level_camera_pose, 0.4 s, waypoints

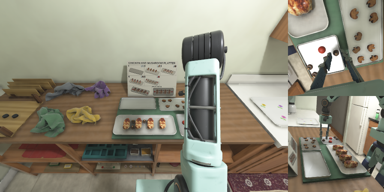R 305 631 501, 0 100 0, 0 0 100, 36. Base. Camera 1569, 0 68 73, 100 0 0
R576658375500600500500500600036 B500500500

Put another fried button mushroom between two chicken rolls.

R576661375500600500500500600036
